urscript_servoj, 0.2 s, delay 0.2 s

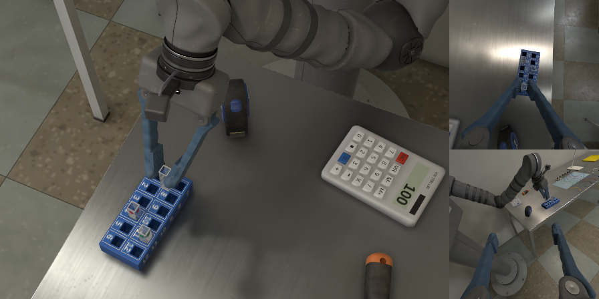R joints 15 42 23 132 -110 119 -62, 370 -229 272, 22 84 -49, 96 -27 -3, 124. L joints 42 2 -23 94 60 -143 -92, 650 132 84, 42 8 -90, 18 -98 0, 11. Camera 949 491 934, -38 -33 -87, -64 77 -1
servoj([0.2565, 0.7365, 0.4092, 2.3124, -1.9253, 2.0714, -1.0816]) # right
rq_move(0) # right
servoj([0.7310, 0.0342, -0.3960, 1.6397, 1.0532, -2.4926, -1.6015]) # left
rq_move(232) # left

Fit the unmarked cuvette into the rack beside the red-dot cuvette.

servoj([0.7280, 0.0698, -0.4040, 1.6295, 1.0422, -2.4332, -1.6380]) # left
rq_move(254) # left
